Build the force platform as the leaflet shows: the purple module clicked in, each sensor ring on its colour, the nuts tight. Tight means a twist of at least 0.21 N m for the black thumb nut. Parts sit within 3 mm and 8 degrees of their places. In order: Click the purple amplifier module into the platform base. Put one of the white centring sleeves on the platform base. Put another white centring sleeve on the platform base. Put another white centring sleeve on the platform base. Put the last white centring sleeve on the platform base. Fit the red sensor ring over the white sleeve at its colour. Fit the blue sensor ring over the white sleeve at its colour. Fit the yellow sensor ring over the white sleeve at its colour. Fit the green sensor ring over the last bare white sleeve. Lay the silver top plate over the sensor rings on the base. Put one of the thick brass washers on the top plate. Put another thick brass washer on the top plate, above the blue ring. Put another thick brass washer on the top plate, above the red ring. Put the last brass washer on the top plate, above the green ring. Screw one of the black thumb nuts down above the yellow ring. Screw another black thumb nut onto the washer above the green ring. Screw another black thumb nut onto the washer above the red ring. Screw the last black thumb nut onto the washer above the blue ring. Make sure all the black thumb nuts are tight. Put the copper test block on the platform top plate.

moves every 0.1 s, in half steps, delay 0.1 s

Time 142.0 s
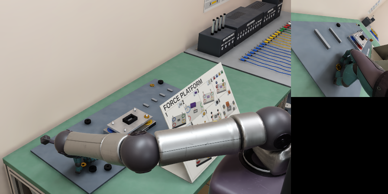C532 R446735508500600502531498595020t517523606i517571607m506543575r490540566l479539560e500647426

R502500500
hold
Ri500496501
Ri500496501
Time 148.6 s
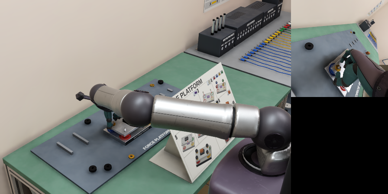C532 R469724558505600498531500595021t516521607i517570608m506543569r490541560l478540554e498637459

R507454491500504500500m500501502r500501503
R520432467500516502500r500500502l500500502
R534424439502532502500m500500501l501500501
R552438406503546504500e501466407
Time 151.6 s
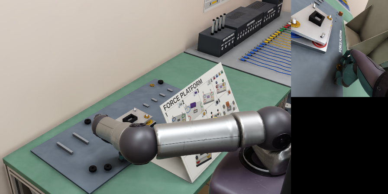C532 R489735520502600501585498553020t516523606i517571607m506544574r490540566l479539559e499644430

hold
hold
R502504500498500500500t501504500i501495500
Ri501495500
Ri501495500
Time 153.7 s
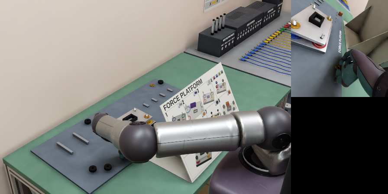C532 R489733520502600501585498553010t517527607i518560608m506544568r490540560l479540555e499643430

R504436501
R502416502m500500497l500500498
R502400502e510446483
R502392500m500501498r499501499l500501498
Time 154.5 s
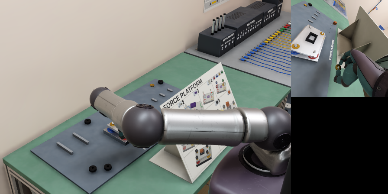C532 R489709520501600501585499553010t517527607i518560608m506545563r490542557l478541551e501628427

hold
hold
hold
hold
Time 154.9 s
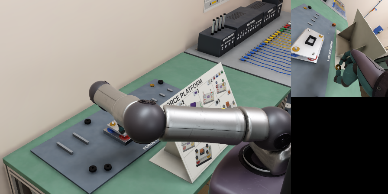C532 R489703520502600501585498553010t517527607i518560608m506545563r490542556l478542551e502624426

B500499500
B500494500
B500483500
B500471500
B500460500
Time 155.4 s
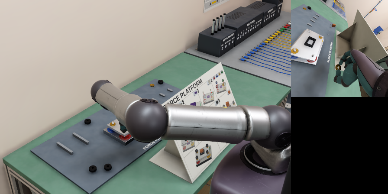C532 R492703523502600501585498553010t517527607i518560608m506545563r490542556l478542551e504624428

B500450500
B500443500
B500438500
B500435499
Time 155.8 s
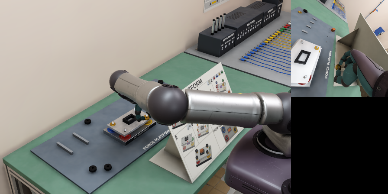C532 R504703538502600501585498553010t517527607i518560608m506545563r490542556l478542551e516624445

B500434499
B500435500
B500439500
B500445500
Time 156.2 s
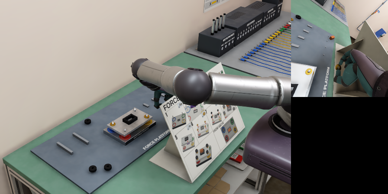C532 R521703561502600500585498553010t517527607i518560608m506545563r490542556l478542551e533624467

B500454500
B500463500
B500474500
B500486500
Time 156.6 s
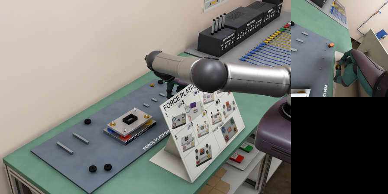C532 R535703578502600500585499553010t517527607i518560608m506545563r490542556l478542551e546624483

hold
hold
hold
hold
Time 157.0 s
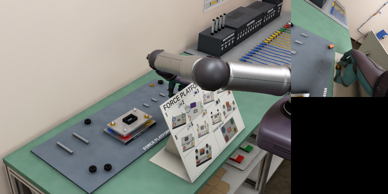C532 R536703579502600501585498553010t517527607i518560608m506545563r490542556l478542551e548624485

hold
hold
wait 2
R497500496500494500500
R491502493500486500500
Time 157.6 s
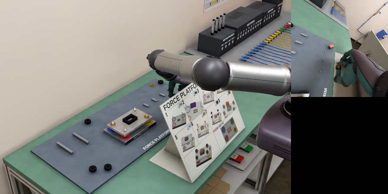C532 R536703579502600501585498553010t517527607i518560608m506545563r490542556l478542551e548624485

R484504488500476500500
R478504485500468500500
R471506482500460500500
R467506478500454500500t499502498i501494496r500501500
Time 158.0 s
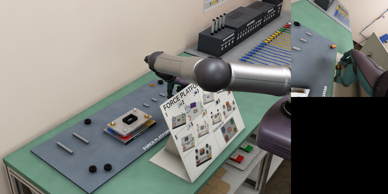C532 R534704578502600501579498561010t517527607i518560608m506545563r490542556l478542551e549624483

R465506479500450502500
R464506477500450502500
R462508477500448502500
R462508475500450500500
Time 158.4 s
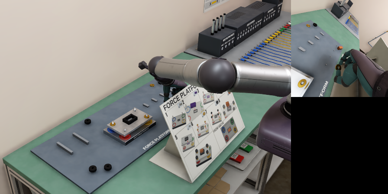C532 R528705575501600501561499579010t517527607i518560608m506545563r490543556l478542551e552621478

R462508475502448500500
R462508475502450500500
R462506477500448502500e515484478
R462506477500450502500e512480488
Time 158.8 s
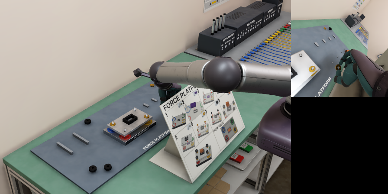C532 R521706571501600501536498593010t517527607i518560608m506545563r490543556l478542550e554619473

R462508477500448502500
R462508477500448500500
R462508477500448500500
R464506477500450500500
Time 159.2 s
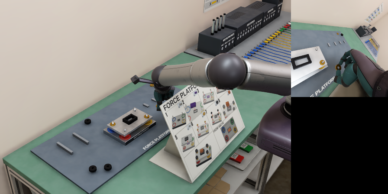C532 R515708567500600501509499600010t517527607i518560608m506545563r490543556l478542550e556615472

R462506477500450502500
R462506475500450502500
R462508477500450502500
R464506477500450502500
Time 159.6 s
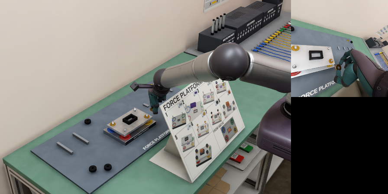C532 R509709563500600502481499598010t517527607i518560608m506545563r490543556l478542550e558608475

R462506477500448502500
R462506477500448502500
R462506477500448500500
R462506477500450500500
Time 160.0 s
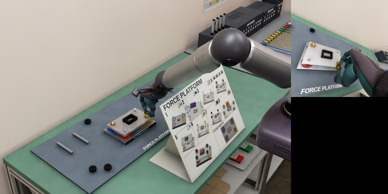C532 R502711560500600502455498589010t517527607i518560608m506545563r490543556l478542550e558601483

R462506477500450502500
R462506477500450502500
R462506477498448502500
R462506477498448502500
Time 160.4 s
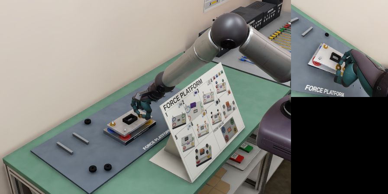C532 R496712556500600502432498573010t517527607i518560608m506545563r490543556l478542550e559595496

R462506477498448502500
R460506475500450502500
R462506477500450502500
R464508477500450500500
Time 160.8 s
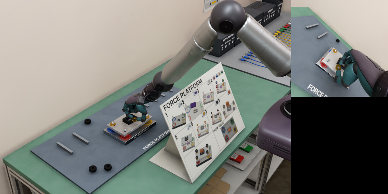C532 R490714552499600501414498551010t517527607i518560608m506545563r490543556l478542550e561592513

R467508480498452500500
R469510482498456500500
R478510487498464502500
R484510490498472502500
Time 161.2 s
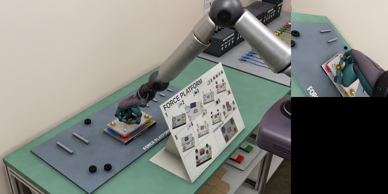C532 R484716548499600501404499527010t517527607i518560608m506545563r490543556l478542550e563594529

R491508495498482502500
hold
hold
hold
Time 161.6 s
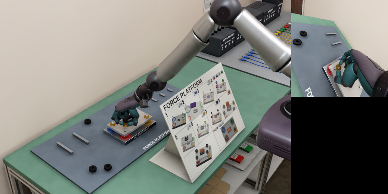C532 R481717547498600500401498515010t517527607i518560608m506545563r490543556l478542550e564597538

hold
hold
R500502500493500495500
R498504502489500491500
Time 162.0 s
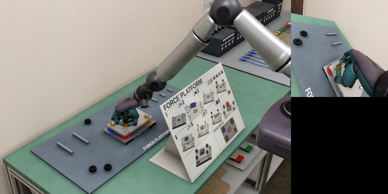C532 R481718547498600500401498514010t517527607i518560608m506545563r490543556l478542550e565597539

R496508503489500491500
R500510502
R500512500496500499500
R502512500
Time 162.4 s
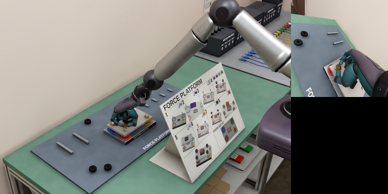C532 R481719547502600495401503514010t517527607i518560608m506545563r490543556l478542550e565600544

R502512500
R502512502
R502512502
R504512499
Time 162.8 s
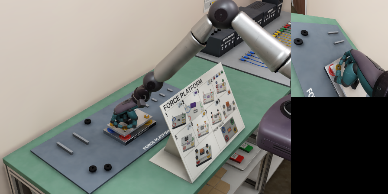C532 R481721547502600494401503514010t517527607i518560608m506545563r490543556l478542550e565601545

R504512499
R502512500
hold
hold
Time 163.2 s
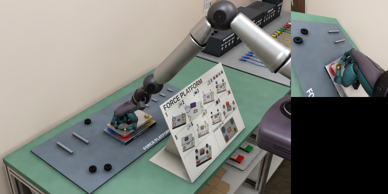C532 R481724547502600494401503514010t517527607i518560608m506545563r490543556l478542550e564603545

hold
hold
Rt500501499i501496498
Ri500498500
Rt500499500i500501500
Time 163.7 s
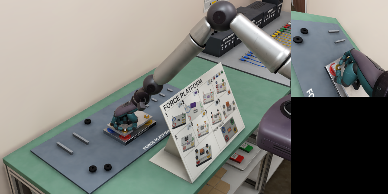C532 R481724547502600494401503514010t517527607i519560608m506545563r490543556l478542550e564603545

Rt500496501i500503500
Rt499494501i499506500
Rt500495500i499510500m500499505r500498503l500498504
Rt500499499m500498507r500499503l500499503
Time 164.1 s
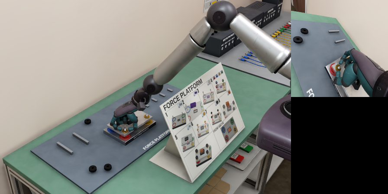C532 R481724547502600494401503514017t516523607i518564608m506545563r490543556l478542551e564603545

Rm500498508r500498507l501498506
R504494501i499502500m500500506r500500504l501499503
R505474503m500501504r500499503l500500502
R505450509500502500500r500500502l500500502
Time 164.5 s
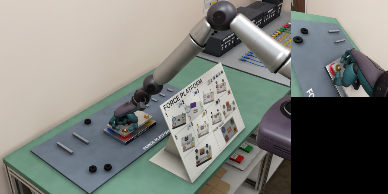C532 R481724547502600494401503514019t516523606i517571608m506543572r490541562l479539556e564603545

R513428537500508500500
R522420572502516502500m500500501r500500502
R533438610502522502500r500500502l500500502
R539462636502524502500
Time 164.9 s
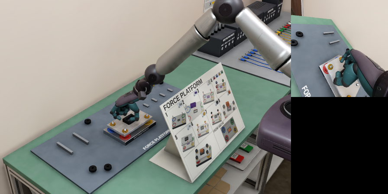C532 R482714554502600495402503519020t516523606i517571608m506544574r490541564l478539558e568597545

R543484651502526500500r500499501
R544492659502526502500
R547496661502528502500
R547498661502528502500
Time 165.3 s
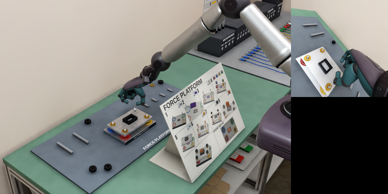C532 R488710577500600496405502533020t516523606i517571608m506544574r490540566l478540559e575596553

R549498661502528500500
R547498661504526501500
R549498661504526501500
R547498661504526501500
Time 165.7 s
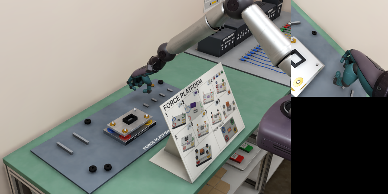C532 R495710603499600497411501546020t516523606i517571608m506544574r490540566l478540559e580599562

R547498661504528499500
R547498661504528499500
R546500659504528499500
R546504655504528501500
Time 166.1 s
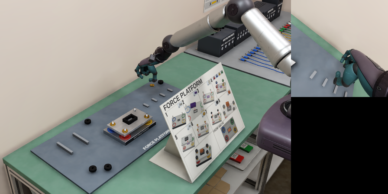C532 R502710628499600499419500559020t516523606i517571608m506544574r490540566l478540559e584606570

R542526644504526501500
R535552622504526501500
R526570585502522500500
R515572548502516500500
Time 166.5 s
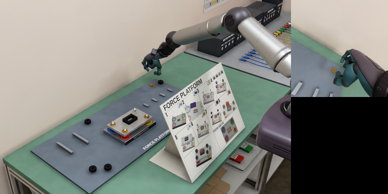C532 R508715651499600500429499570020t516523606i517571608m506544574r490540566l478540559e585619577

R507552519502510500500
hold
hold
hold
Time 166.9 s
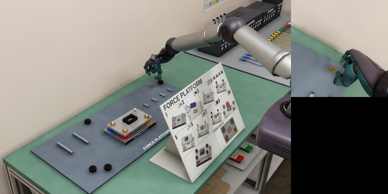C532 R509723655499600501433499574020t516523606i517571608m506544574r490540566l478540559e582629578

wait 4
R502498498
hold
hold
R501518496
R499536496
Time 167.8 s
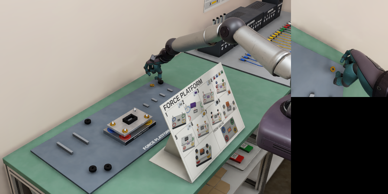C532 R509724655499600501433499574020t516523606i517571608m506544574r490540566l478540559e582629578

R499554496
R500558498502502502500
R502552498
R502538500
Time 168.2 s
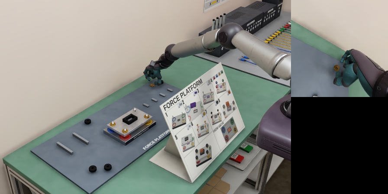C532 R509731655499600501433499574020t516523606i517571608m506544574r490540566l478540559e581635578

R502522498
hold
hold
hold
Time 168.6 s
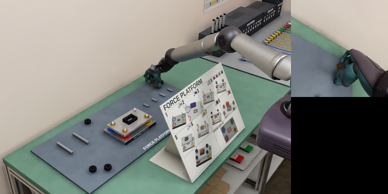C532 R509735655499600502434498575020t516523606i517571608m506544574r490540566l478540559e581638578

Rt501505500i501495500
hold
hold
Ri500495500
Ri500495500
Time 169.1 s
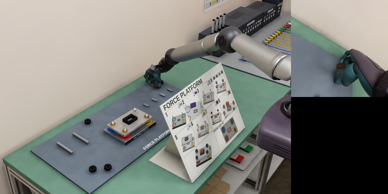C532 R509735655499600502434498575015t517525606i518567607m506544574r490540566l478540559e581638578

Rt500498500
Ri501495500
Ri501495500
R502502498t500498501
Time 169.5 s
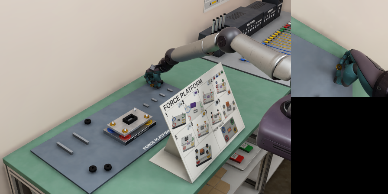C532 R509735655499600502434498575013t517526606i518563607m506544574r490540566l478540559e581639578

Ri500496501
Rt500500501i500499500
Rt500503500i500498499m500500498r500500499l501500499
Rt500504499i500498498m500500497r500500497l501500497
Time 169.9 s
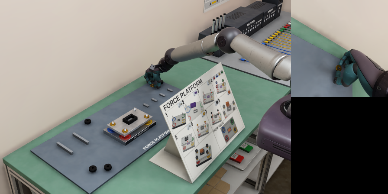C532 R509735655498600502434497575012t517524606i518559608m506544574r490540566l478540559e581639578

Rt501504499i501496498m500500497
R502498498m500500497r500500497
R502490498m500500497r500500497l500500498
R502480498t500503499i501494498m500500497l500500498
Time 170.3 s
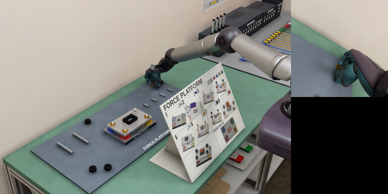C532 R509735655499600502434498575010t518527606i519560608m506544570r490540562l479540557e581639578

R502468498m500500497r500500497l501501498
R502452498m500500497r500500497l501501498
R502438498
R498422486m500500497r500501498l500500498
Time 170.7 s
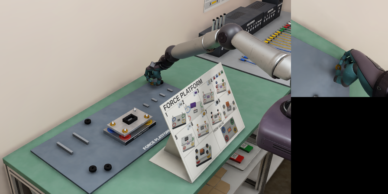C532 R509731655499600502434498575010t518527607i519560609m507544567r490540559l479541554e581635578

R493414465
R485420433
R476442402m500501498r499501499l500501499
R471468381
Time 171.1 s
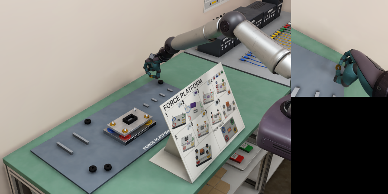C532 R507718649498600502434497575010t518527607i519560609m507544564r490541558l479540552e581622575

R468486369
R467494365t499503498r500501499l500501499
R467496365
R467498363
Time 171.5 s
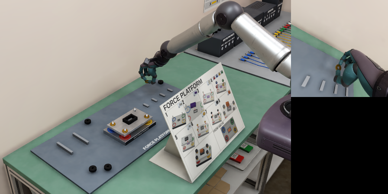C532 R502716629498600502434497575010t518528607i519560609m507545563r490542556l478542551e573609563

R467498363
R465498364
R467498365
R468498369
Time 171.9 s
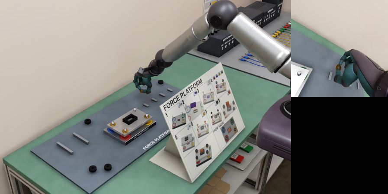C532 R496716607498600502434497575010t518528607i519560609m507545563r490542556l478542551e564603546

R471500377
R473504395
R480510416
R488512441
